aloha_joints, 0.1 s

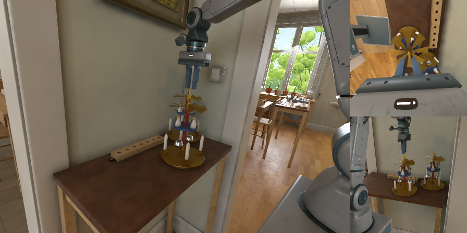R joints -7 17 -9 91 3 72 78, 550 -3 307, 0 0 -100, 99 16 0, 18. Torso joints 536. Base. Camera 103 500 369, 69 -67 -27, -67 -73 9
[-0.118, 0.290, -0.157, 1.591, 0.045, 1.262, 1.361, 0.16, 0.536, 0.000, 0.000, 0.000]

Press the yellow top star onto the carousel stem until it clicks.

[-0.120, 0.186, -0.164, 1.622, 0.029, 1.334, 1.360, 0.45, 0.536, 0.000, 0.000, 0.000]
